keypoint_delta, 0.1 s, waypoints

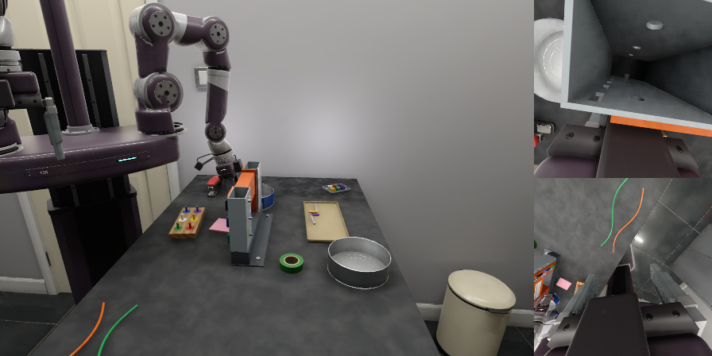R -384 132 459, 0 100 0, -82 0 -57, 94. L -105 413 954, 26 96 -2, -10 0 -99, 40. Base. Camera 501, 0 35 94, 100 1 0

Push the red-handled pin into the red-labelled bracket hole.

R500500500 L500499499498501502497501502 B500500500
